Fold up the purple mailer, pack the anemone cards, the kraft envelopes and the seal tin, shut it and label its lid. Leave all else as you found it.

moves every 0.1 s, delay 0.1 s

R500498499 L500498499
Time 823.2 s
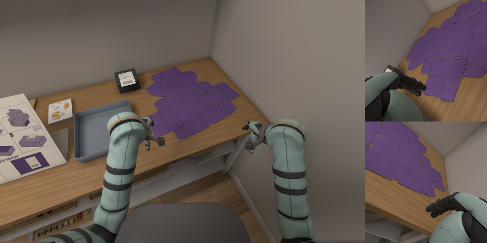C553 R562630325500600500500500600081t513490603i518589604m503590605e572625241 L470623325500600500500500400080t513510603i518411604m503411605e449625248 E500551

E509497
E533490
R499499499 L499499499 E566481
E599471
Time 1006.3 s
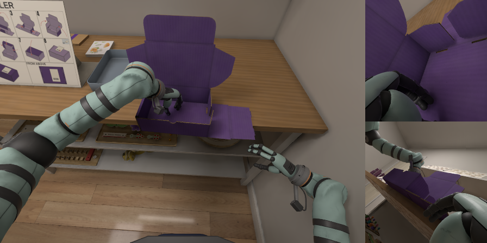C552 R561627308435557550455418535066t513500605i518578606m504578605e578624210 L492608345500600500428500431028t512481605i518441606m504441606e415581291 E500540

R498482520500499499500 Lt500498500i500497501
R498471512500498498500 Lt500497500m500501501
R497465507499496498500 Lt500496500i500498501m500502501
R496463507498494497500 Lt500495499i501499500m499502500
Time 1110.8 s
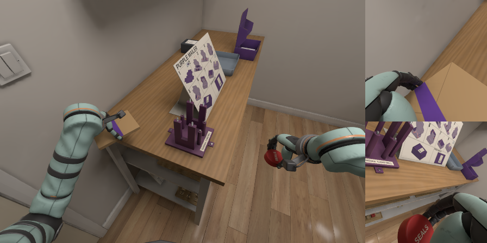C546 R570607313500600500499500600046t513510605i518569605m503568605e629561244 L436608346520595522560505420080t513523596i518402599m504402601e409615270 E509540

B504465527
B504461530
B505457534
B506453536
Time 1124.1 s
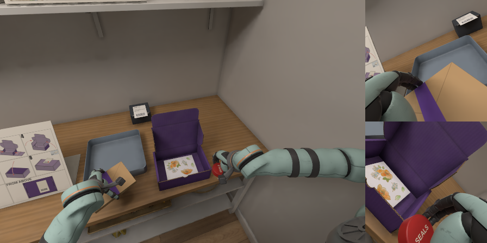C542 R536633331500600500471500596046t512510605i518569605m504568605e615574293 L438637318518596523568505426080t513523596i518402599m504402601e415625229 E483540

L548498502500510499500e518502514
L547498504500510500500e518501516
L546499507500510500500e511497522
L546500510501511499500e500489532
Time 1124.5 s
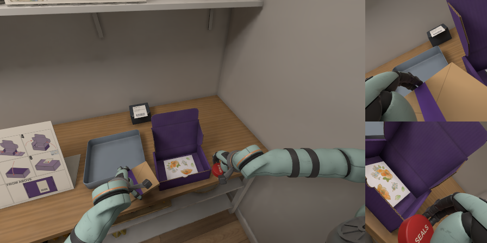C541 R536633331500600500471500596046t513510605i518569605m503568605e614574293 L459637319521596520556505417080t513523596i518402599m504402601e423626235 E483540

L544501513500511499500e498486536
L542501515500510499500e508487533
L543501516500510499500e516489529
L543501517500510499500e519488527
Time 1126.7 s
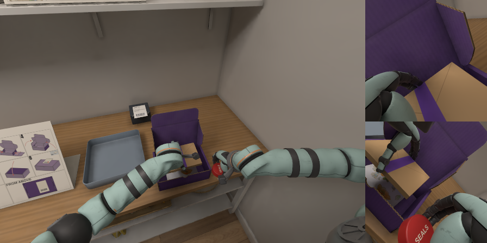C542 R536633331500600500471500596046t513510605i518569605m503568605e614574293 L499641350527596512527505404080t514523596i518402599m503402601e438606272 E483540

L499519504
L499524503
L499527502
L500527500e502497502
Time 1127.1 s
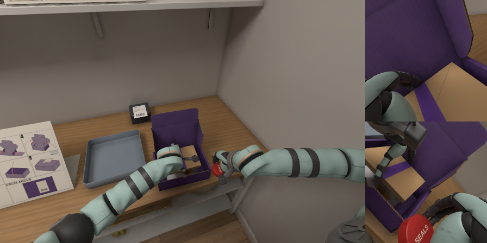C542 R536633331500600500471500596046t513510605i518569605m503568605e614574293 L499648352527596512527505404080t514523596i518402599m503402601e439606271 E483540

L499524498e500494505
L498519499e501495505
L499512499e502496503
L499505499
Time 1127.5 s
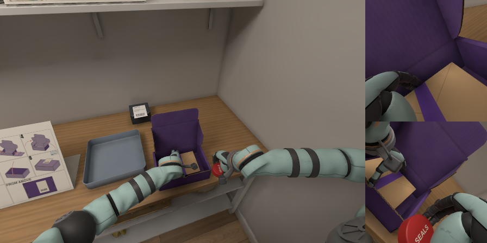C542 R536633331500600500471500596046t513510605i518569605m503568605e614574293 L499660352527596512527505404080t514523596i518402599m503402601e440605273 E483540

hold
hold
L500499499501501500500t498497502i500513504m500508502
Lt499499501i500504502m500503501
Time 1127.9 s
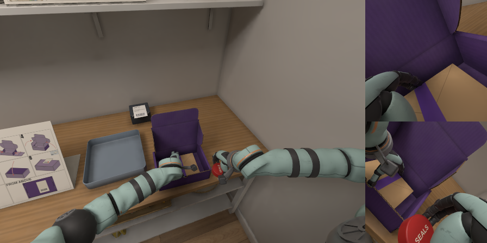C542 R536633331500600500471500596046t513510605i518569605m503568605e614574293 L499661352527596512527505404080t514523596i518402599m503402601e441604273 E483540

Lt500501500i500499500m500499500
Lt498502499i500499499m500499499
Lt497502498i500499499m500499499
Lt497503498i500499498m500499498
Lt499504496i500497497m500497497
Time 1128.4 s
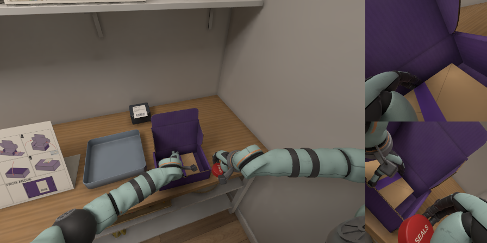C542 R536633331500600500471500596046t513510605i518569605m503568605e614574293 L499661352527595512526505403080t513526595i518399597m503399599e441604273 E483540

Lm500497497
Lt501502497
Lt501500500
Lt501498502i500499500
Lm500498499
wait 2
L499497499
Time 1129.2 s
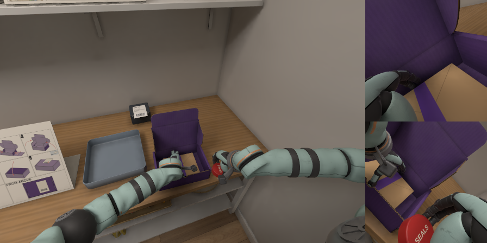C542 R536633331500600500471500596046t513510605i518569605m503568605e614574293 L499662352527595513526505403080t514527593i518396594m503396596e441604273 E483540

L499489499
L499480498
L499470498
L499463495e489495504
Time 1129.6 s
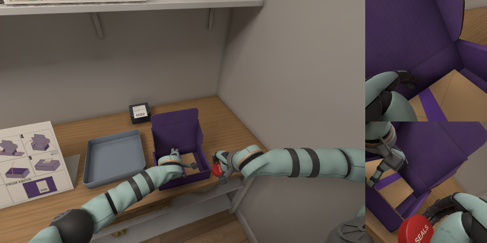C542 R536633331500600500471500596046t513510605i518569605m503568605e614574293 L499656352527595513526505404080t514527593i518396595m503395596e439604273 E483540

L496461484499502502500m500498499
L490465473497505504500t499500500i499499499m500499499
L486474463496508506500
L483481456496509508500e474506488
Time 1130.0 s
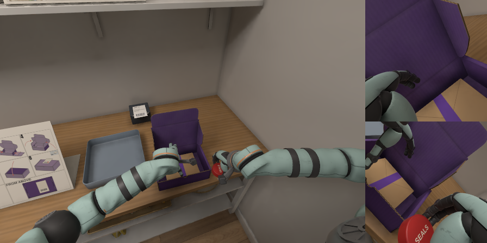C542 R536633330500600500471500596046t513510605i518569605m503568605e614574293 L496640344524597509521504402080t513527593i518395594m503394595e431604273 E483540

L477484457497508508500e471505486
R497498500 L470486461499507508500e469505483
R487500505500498499500 L463487468502505507500e465503481
R476502512501496499500 L457487474504503506500e461499479
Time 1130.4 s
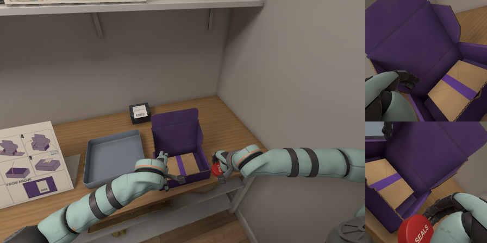C542 R535633331501600500471500596046t513510605i518569605m503568605e614574293 L484634327513599506509505401080t513527593i518395594m503394595e418607266 E483540

R467504517501494498500 L453488479506501506500e459496476
R464504518501494498500 L452489482507501506500e459492473
R463504518502494498500 L452490482507501505500e458488471
R463503518502494498500 L453489482507501505500e459485469
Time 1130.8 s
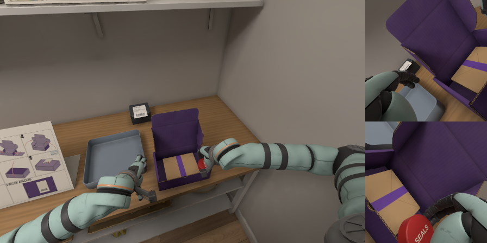C542 R521635339503600501463500593046t513510605i518569605m503568605e604582301 L464629318505598516505516401080t513527593i518395594m503394595e401606255 E483540

R463504518502493498500 L458490484507500505500e464484470
R464504518502493498500 L466492487506500504500
R467504517501494498500 L480495492
R472502514501496499500
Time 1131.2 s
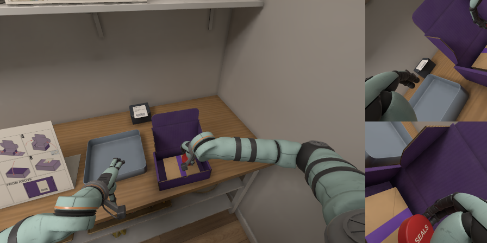C542 R506638348507600503453500589046t513510605i518569605m503568605e589588310 L448625313500597526503526403080t513527593i518395594m503394595e386599243 E483540

R484501508501498500500 L500499499
hold
hold
hold
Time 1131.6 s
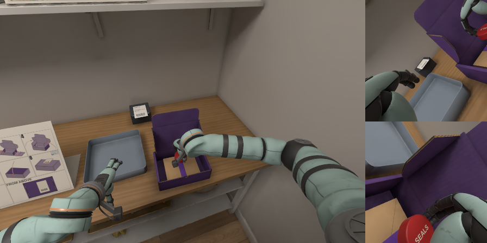C542 R500639351508600504451500587046t513510605i518569605m503568605e581589313 L447625313500597526503526403080t513527593i518395594m503394595e384598241 E483540

hold
hold
R500507501
R500516502
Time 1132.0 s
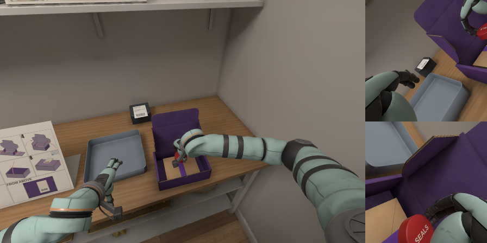C542 R500639351508600504451500587046t513510605i518569605m503568605e581589313 L447625313500597526503526403080t513527593i518395594m503394595e384598241 E483540

R500521502
R500523501
R500522500
R500519499
